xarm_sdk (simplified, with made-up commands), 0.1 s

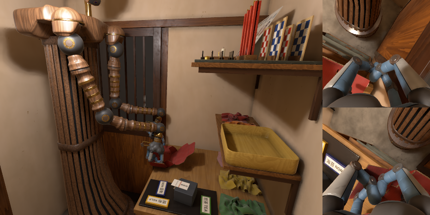R 476 -10 872, -8 -36 -93, 21 90 -37, 126, tips 0 -4 95, 5 5 109, -1 142 160, -14 3 112. L 338 377 895, -31 -7 -95, -93 22 29, 112, tips 0 -9 128, -6 -6 144, 0 -140 161, -1 0 164. Base. Camera 815 -1073 1624, -25 93 -26, 97 26 2
right.set_servo_cartesian([476.2, -10.2, 872.0, -158.2, 0.2, 166.9])
right.set_gripper_position(548)
right.move_thumb(0.0, -4.1, 95.1)
right.move_index(5.4, 5.0, 108.8)
right.move_middle(-1.2, 141.5, 159.6)
right.move_ring(-14.2, 3.4, 112.1)
left.set_servo_cartesian([338.4, 377.4, 895.4, 163.1, -7.6, -101.1])
left.set_gripper_position(487)
left.move_thumb(0.0, -8.7, 128.3)
left.move_index(-6.2, -5.6, 144.1)
left.move_middle(-0.4, -140.1, 160.5)
left.move_ring(-0.7, -0.2, 163.6)
base.move(0.0, 0.0, 0.0)

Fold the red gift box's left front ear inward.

right.set_servo_cartesian([474.6, -11.1, 867.9, -154.9, 0.1, 166.6])
right.set_gripper_position(560)
right.move_thumb(0.0, -9.3, 162.1)
right.move_index(11.8, 2.2, 27.3)
right.move_middle(-0.2, 139.5, 160.6)
right.move_ring(-14.0, 2.8, 23.5)
left.set_servo_cartesian([293.0, 387.1, 882.6, 164.2, -5.7, -100.8])
left.set_gripper_position(570)
left.move_thumb(0.0, 11.0, 165.1)
left.move_index(11.6, -2.2, 27.1)
left.move_middle(-0.4, -140.5, 160.2)
left.move_ring(9.3, -0.2, 154.6)
base.move(0.0, 0.1, 0.0)
